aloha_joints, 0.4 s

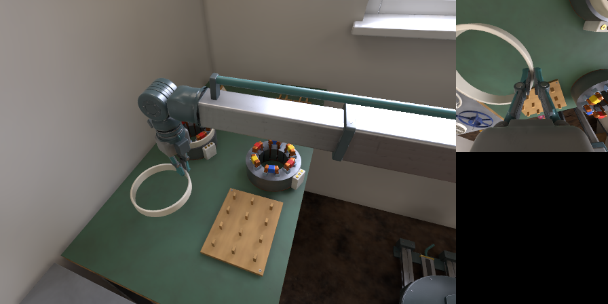R joints -5 94 247 247 0 -94 27, 999 78 112, 0 0 -100, -37 -93 0, 6. Torso joints 581. Base. Camera 664 434 620, 33 -63 -70, -92 -38 -9
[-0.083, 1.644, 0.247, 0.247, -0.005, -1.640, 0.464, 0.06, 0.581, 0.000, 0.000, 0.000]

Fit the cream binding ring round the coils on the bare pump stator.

[0.000, 1.693, 0.206, 0.206, -0.003, -1.688, 0.369, 0.00, 0.581, 0.000, 0.000, 0.000]
